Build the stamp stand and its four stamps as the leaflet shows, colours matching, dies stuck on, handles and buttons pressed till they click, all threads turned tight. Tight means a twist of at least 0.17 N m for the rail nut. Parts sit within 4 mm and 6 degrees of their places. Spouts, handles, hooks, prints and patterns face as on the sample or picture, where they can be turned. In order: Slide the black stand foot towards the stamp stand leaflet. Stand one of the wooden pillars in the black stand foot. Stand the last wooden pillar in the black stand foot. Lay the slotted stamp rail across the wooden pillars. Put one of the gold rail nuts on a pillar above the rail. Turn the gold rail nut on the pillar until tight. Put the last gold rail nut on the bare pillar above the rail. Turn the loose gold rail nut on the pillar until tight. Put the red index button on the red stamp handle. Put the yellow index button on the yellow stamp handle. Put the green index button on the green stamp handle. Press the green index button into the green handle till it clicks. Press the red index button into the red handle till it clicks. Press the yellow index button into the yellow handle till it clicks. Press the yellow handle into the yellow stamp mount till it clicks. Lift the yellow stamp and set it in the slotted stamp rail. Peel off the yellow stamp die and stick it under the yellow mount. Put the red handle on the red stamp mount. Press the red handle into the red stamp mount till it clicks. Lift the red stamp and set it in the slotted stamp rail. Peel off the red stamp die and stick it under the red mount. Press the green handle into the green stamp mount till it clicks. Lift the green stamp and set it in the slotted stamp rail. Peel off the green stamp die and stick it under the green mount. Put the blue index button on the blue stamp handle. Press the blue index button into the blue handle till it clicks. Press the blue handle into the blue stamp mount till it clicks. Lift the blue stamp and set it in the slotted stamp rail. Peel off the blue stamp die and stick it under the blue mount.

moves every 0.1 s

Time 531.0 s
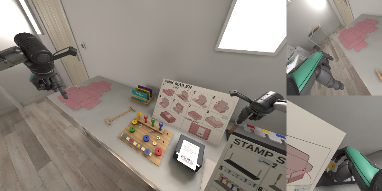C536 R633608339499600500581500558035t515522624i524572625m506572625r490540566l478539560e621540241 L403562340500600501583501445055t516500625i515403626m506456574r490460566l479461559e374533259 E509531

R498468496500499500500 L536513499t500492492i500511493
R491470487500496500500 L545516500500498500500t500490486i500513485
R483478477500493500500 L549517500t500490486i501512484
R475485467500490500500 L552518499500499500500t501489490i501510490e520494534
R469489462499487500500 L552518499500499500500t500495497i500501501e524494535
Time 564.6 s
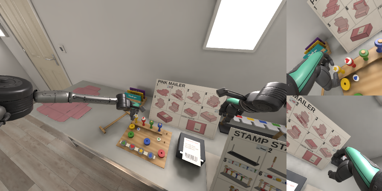C536 R592589327500600500545500589035t515522624i524572625m506572625r490540566l478539560e624536230 L483623359498600498462498408014t518474606i517433608m506456568r490458560l478460554e408537299 E509531

L500486500t499502500i499497500m500500506r500502506l501501504
L501479498500502500500t499503500i500496500m500501505r500501505l501501504
L503475496499505500500
L506482495500510500500r500500502
L509493493500515500500e499494499
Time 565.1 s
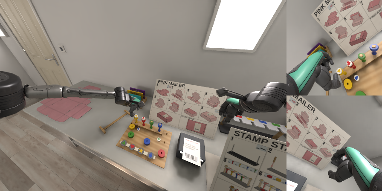C536 R592589327500600500545500589035t515522624i524572625m506572625r490540566l478539560e624536230 L485614358498600499452498412019t517477606i517429608m506457574r490460565l479461559e406533297 E509531

L510500492500517500500r500500501e501494500
L511502491500518500500
L511503491500519500500
L511503491499519500500
L511503491499518500500
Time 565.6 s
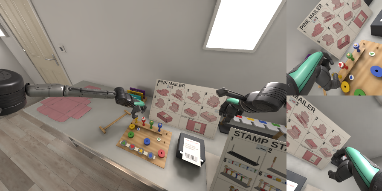C536 R592589327500600500545500589035t515522624i524572625m506572625r490540566l478539560e624536230 L490615353497600499426497432019t517477606i517429608m506457574r490460566l479461559e407531298 E509531

L511503490500518499500
L511503490500519499500
L511503490500519500500
L511503491500519500500
L511504491500519500500e505510503
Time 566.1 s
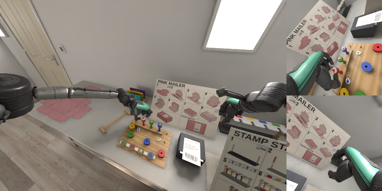C536 R592589327500600500545500589035t515522624i524572625m506572625r490540566l478539560e624536230 L496617348498600500408498461019t517477606i517429608m506457574r490460566l479461559e408535299 E509531

L510504490500519500500e507510504
L511503490500519500500
L511503491500519500500
L511503491500519500500
L510503491500519500500
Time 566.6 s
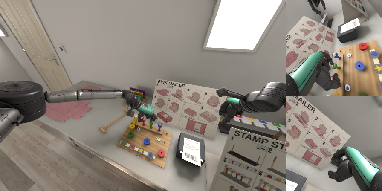C536 R592589327500600500545500589035t515522624i524572625m506572625r490540566l478539560e624536230 L502619344498600500400498494019t517477606i517429608m506457574r490460566l479461559e412541301 E509531

L511503490500519500500
L511503490500519500500
L511503491499518500500
L510503491499518500500e516506505
L511503491500519500500e518505505
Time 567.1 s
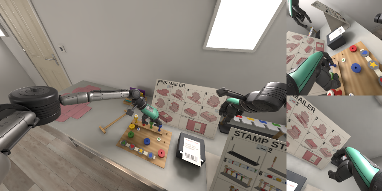C536 R592589327500600500545500589035t515522624i524572625m506572625r490540566l478539560e624536230 L507620339498600500404498528019t517477606i517429608m506457574r490460566l479461559e419547303 E509531

L511503491500519499500e518506504
L511503490500518499500
L510504490500518500500
L511503491500518500500
L511503491500519500500
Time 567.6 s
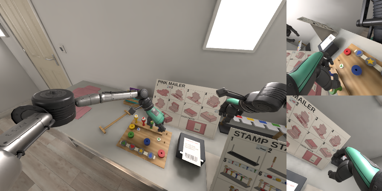C536 R592589327500600500545500589035t515522624i524572625m506572625r490540566l478539560e624536230 L513622334499600501419499558019t517477606i517429608m506457574r490460566l479461559e429550305 E509531

L511503491500519500500
L511503491500518500500
L511503490500518500500
L509506492500516501500
L507510494500512501500e519502499
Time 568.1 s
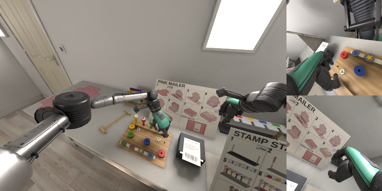C536 R592589327500600500545500589035t515522624i524572625m506572625r490540566l478539560e624536230 L518625330499600501441499581019t517477606i517429608m506457574r490460566l479461559e441553306 E509531

L504516496500507500500e514505499
L502519498500504500500
L500518499
L500514500
L500507500
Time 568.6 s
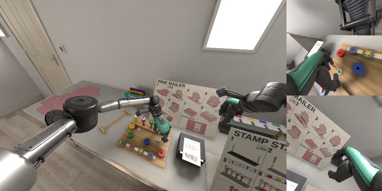C536 R592589327500600500545500589035t515522624i524572625m506572625r490540566l478539560e624536230 L519633329499600501445499584019t517477606i517429608m506457574r490460566l479461559e447557304 E509531

L500503500
hold
hold
hold
L500505501
L501511501
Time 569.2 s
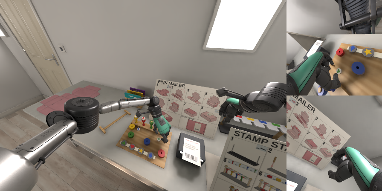C536 R592589327500600500545500589035t515522624i524572625m506572625r490540566l478539560e624536230 L519635329499600501445499584019t517477606i517429608m506457574r490460566l479461559e448558304 E509531

L501516501499500500500
L501517501
L500516501
L500511500
L500506500
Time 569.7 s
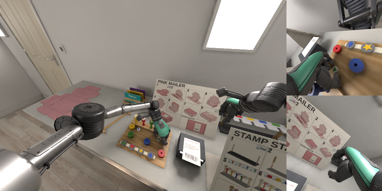C536 R592589327500600500545500589035t515522624i524572625m506572625r490540566l478539560e624536230 L520642329499600500445500584018t518476606i517429608m506457574r490460566l479461559e452563302 E509532

hold
Lm500499501
Lt498501500
L500502501
L500499501
L500493501
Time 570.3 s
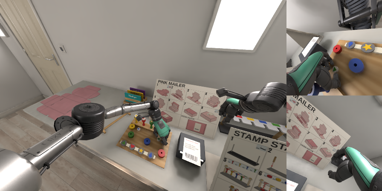C536 R592589327500600500545500589035t515522624i524572625m506572625r490540566l478539560e624536230 L520642329500600500445500584019t517476606i517429608m506456574r490460566l479461559e452563302 E509531

L500483501t498502500m499500501e494488505
L500475500t499501500
L499477499
L499485499t501499500m500500499
L500496500
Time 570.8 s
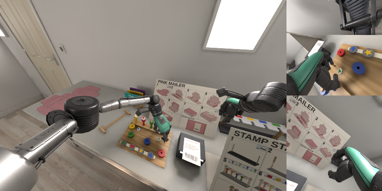C536 R592589327500600500545500589035t515522624i524572625m506572625r490540566l478539560e624536230 L520632329499600500445499584020t516477606i517429608m506456574r490460566l479461559e448557305 E509531

L501503500499500500500
L500504500
L500502499
hold
hold
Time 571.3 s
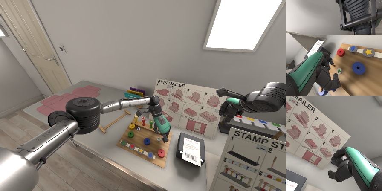C536 R592589327500600500545500589035t515522624i524572625m506572625r490540566l478539560e624536230 L520634329499600499445500584019t517477606i517429608m506456574r490460566l479461559e449558304 E509531

hold
L500505500
L500511500
L500516500
L500517500
L500515500
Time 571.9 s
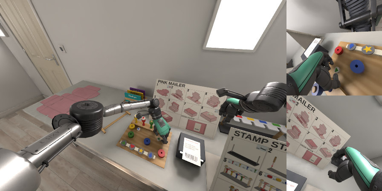C536 R592589327500600500545500589035t515522624i524572625m506572625r490540566l478539560e624536230 L520640329499600499445500584019t517477606i517429608m506456574r490460566l479461559e451561303 E509531

L500511500
L500506500
Lt499501500
hold
Lm501500501
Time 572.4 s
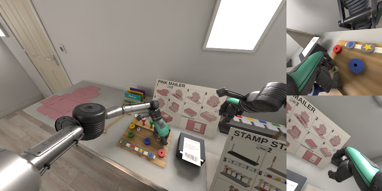C536 R592589327500600500545500589035t515522624i524572625m506572625r490540566l478539560e624536230 L520642329500600499445500584019t518476606i517429608m506456574r490460566l479461559e452563302 E509531

Lt498501501
hold
hold
hold
Lt499498500i500503500
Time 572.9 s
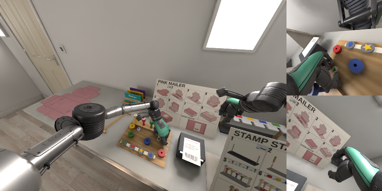C536 R592589327500600500545500589035t515522624i524572625m506572625r490540566l478539560e624536230 L520642329500600499445501584019t517477607i517429608m507457574r490460566l479461559e452563302 E509531

Lt500495500i500505500
Li500505500
Li500505500
Li501505500
Lt500499500i501505500
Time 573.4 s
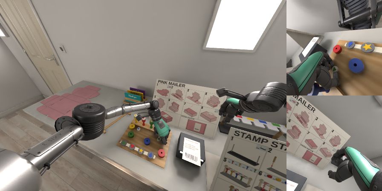C536 R592589327500600500545500589035t515522624i524572625m506572625r490540566l478539560e624536230 L520642329500600499445501584010t517472607i518436608m507456575r490460566l479461559e452563302 E509531

Lt500498500i501506500
Lt500500499i500501499
Lt500498498i500503498m500500498r500500499l500500499
Lt500497498m500500497r500500497l500500498
Lt501496498i501504498m500500497l501500497
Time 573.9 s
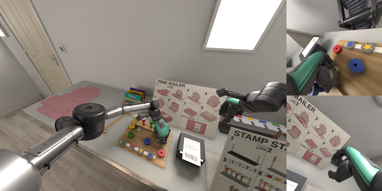C536 R592589327500600500545500589035t515522624i524572625m506572625r490540566l478539560e624536230 L520642329500600499445501584008t517471606i518439608m506456573r490460565l479461558e452563302 E509531

Lm500500497r500500497
Lt500497499m500500497r500500497l501499498
L499503500m500500497l500499498
Lm500500497r500499498
L499502500
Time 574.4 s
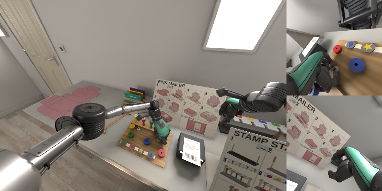C536 R592589327500600500545500589035t515522624i524572625m506572625r490540566l478539560e624536230 L520642329500600499445500584008t518470606i518438608m507456569r490459560l479460555e452563302 E509531

L499497500m500500497r500499499l500499499
L499490500
L500477501500499500500e490485506
L500467501500497500500t500496498i501506498m500500499r499499498l500500499e485480507
L499468501500493500500e482482506
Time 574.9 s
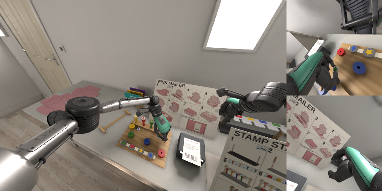C536 R591589327500600500545500589035t515522624i524572625m506572625r490540566l478539560e624536230 L520632330499600500443500582008t518470607i518439608m507456566r490458559l478459553e448558304 E509531

L498475502499489500500t500495497i501507498m500500498r500499498l500499498e480487504
L497485504499486500500t500497498i500505499m500500498r500499498
L496492505499483500500t500498498i500504499m500500499r500500499
L496494506500481500500m500500501r500500501l501501501
L497495506500481500500m500500502r500501502l501501502
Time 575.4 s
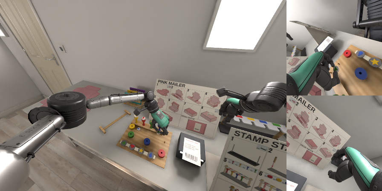C536 R591589327500600500545500589035t515522624i524572625m506572625r490540566l478539560e624536230 L518626332499600499422500562007t518470607i518439609m507456565r490458558l478459552e437553305 E509532

L497496505500481499500m500500503
L497496505500481499500e481493499
L496496505500481500500
L497496505499482500500
L497496505499482499500
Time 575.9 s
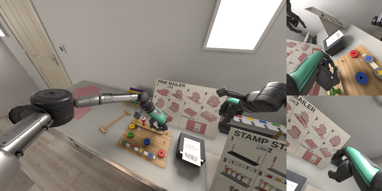C536 R592589327500600500545500589035t515522624i524572625m506572625r490540566l478539560e624536230 L517624334500600498405501532007t518470607i518439609m507456567r490459559l479459554e428550305 E509531

L497496505500481499500
L496496505500481500500
L497495505500482500500e490485499
L497496505500481500500
L497496505500481500500
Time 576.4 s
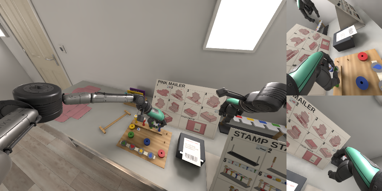C536 R592589327500600500545500589035t515522624i524572625m506572625r490540566l478539560e624536230 L515622337501600498400501498007t518470607i518439609m507456567r490459559l479459554e422545304 E509531

L497496505500481500500
L497495505500481500500t499498498r500500501l500500501
L497496505500481500500
L497496505500481500500i501504497e504475501
L497496505499481500500e503478500
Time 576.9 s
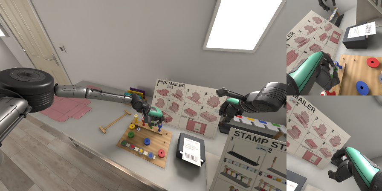C536 R592589327500600500545500589035t515522624i524572625m506572625r490540566l478539560e624536230 L514620340502600499406501465007t518470607i518439608m507456567r490459560l478459554e421534304 E509531

L497495505499481500500i501505497e500487499
L497495505499481500500i501504499
L497496505499481500500
L497497505500481500500
L497496505500481500500t500499499
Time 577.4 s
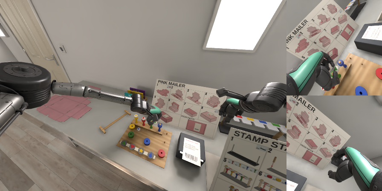C536 R592589327500600500545500589035t515522624i524572625m506572625r490540566l478539560e624536230 L512618343502600498424500436008t517470607i518439609m507456567r490459560l478459554e421531304 E509531

L497495505500481500500
L497495505500480500500
L497496505500480500500
L497496505500481500500e503500501
L497496505500481500500e507498502
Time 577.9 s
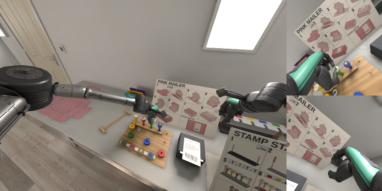C536 R592589327500600500545500589035t515522624i524572625m506572625r490540566l478539560e624536230 L510616346503600499450500413008t518470607i518439609m507456567r490459560l478459554e421533304 E509531

L497496505500481500500
L497496504499481500500
L497496504499482500500
L498496504500484500500
L498497504500486500500
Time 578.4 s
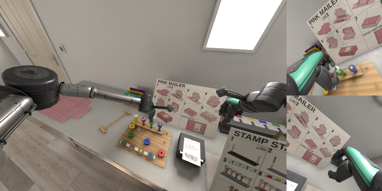C536 R592589327500600500545500589035t515522624i524572625m506572625r490540566l478539560e624536230 L509614348503600499480500402008t518470607i518439609m507456567r490459560l478459554e425533305 E509531

L498498502500490500500
L499498501500494500500
hold
hold
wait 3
L499504500
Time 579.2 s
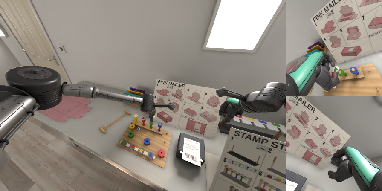C536 R592589327500600500545500589035t515522624i524572625m506572625r490540566l478539560e624536230 L509613349503600499488500401008t518470607i518439609m507456567r490459560l478459554e426534305 E509531

L498509500
L497515500500499500500
L497518500501499500500e503507501
L498517500e503506501
L499513500e501506500
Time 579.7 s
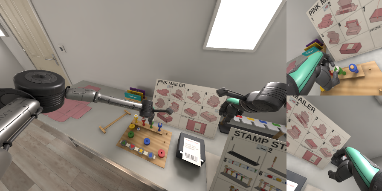C536 R591589327500600500545500589035t515522624i524572625m506572625r490540566l478539560e624536230 L507621349503600500489500401008t518470607i518439609m507456567r490459560l478459554e427536306 E509531

L499509500e501505500
L500506500e501503500
L500504500e500502500
Le500501500
Lt500498499i501505498
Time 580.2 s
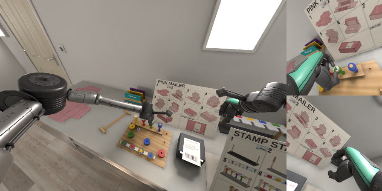C536 R592589327500600500545500589035t515522624i524572625m506572625r490540566l478539560e624536230 L507624349503600500489501401008t518470607i518439609m507456567r490459560l478459554e427538306 E509531

hold
Lr500500499
Lt500497498i500506497m500500499l501500499
Lm500500498r500499498l500500498
Lt500496498i501507496m500500497r500499498
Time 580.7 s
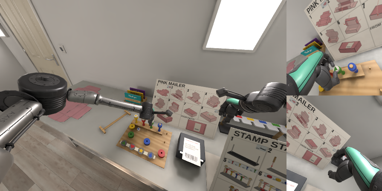C536 R592589327500600500545500589035t515522624i524572625m506572625r490540566l478539560e624536230 L507623349503600500489501401007t518470607i518439608m507456566r490458559l478459553e427538306 E509531

Lm500500497r500499498l500499498
Li501506497
Lt500499499i500502499m500500501r500500501l501500500
L500500500t500501500i500499501m500500502l500501501
Lt500502500i500498500
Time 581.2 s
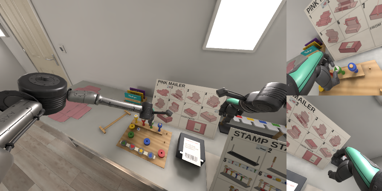C536 R592589327500600500545500589035t515522624i524572625m506572625r490540566l478539560e624536230 L507623349503600500489500401008t518470607i518439608m507456565r490458558l478459553e427538306 E509531

Lt500503500i500498500
Lt499504500i499495500m500500502r500501501l500500501
Li499495500m500501505r500500502l500500502
Lt500501500m500500506r500499503
Lm500500505r499499504l501502503
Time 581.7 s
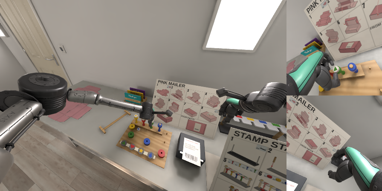C536 R592589327500600500545500589035t515522624i524572625m506572625r490540566l478539560e624536230 L507624349503600500489500401015t517474607i517433608m507456571r490457561l478460555e427538306 E509531

L500499500m500500503r500500502l501502503
L500496500m500500502r500500502l501501504
L500493500t500497499i500504499m500500502r500502503
L501494500500500501500t500495499i501506499
L502496500500500502500r500502502l500500501
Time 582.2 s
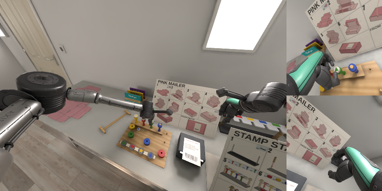C536 R592589327500600500545500589035t515522624i524572625m506572625r490540566l478539560e624536230 L508622349503600500489500401009t517471606i518437608m507456574r490459565l479461559e427538306 E509531

L502498501499500503500t500497500i501505500
L502500501499501503500i500505500
Lt500498500i500505500
Lt500497500i500505500
Lt500496500i501505500
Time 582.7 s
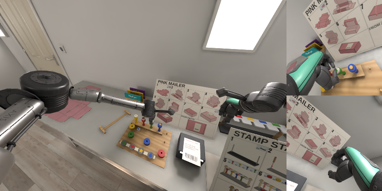C536 R592589327500600500545500589035t515522624i524572625m506572625r490540566l478539560e624536230 L508622349499600499488499401001t517467606i519444608m507456574r490460566l479461560e429537306 E509531

Lt500496500i501505500
Lt500497500i501504500
Lt500497500i500503500
Lt500497500
Lt500496500
Lt500495500
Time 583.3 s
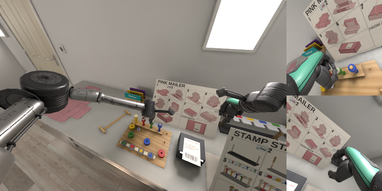C536 R592589327500600500545500589035t515522624i524572625m506572625r490540566l478539560e624536230 L508622349499600499488499401000t517461607i519449608m507456574r490460566l479461560e429537306 E509531

Lt500499499i500501499
Lt501498498i501503498m500500498r500500498l500499499
Lm500500497r500500497l501499498
Lt500498499m500500497r500500497l501500497
L500503500t500498499m500500497r500500497l500500498
L500507500m500500497r500499498l500500498
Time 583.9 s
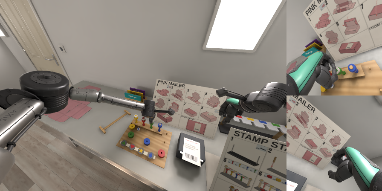C536 R592589327500600500545500589035t515522624i524572625m506572625r490540566l478539560e624536230 L508622349499600499488499401000t518460606i520449608m507456571r490460563l479461557e429537306 E509531

L500511500r500499498l500499498
L500512500
L499514499t502487493i502512493
L498516498t504476484i504521484m500500499r500499499e504505501
L498516498t506471477i506525477m500500497r500499498l500499498
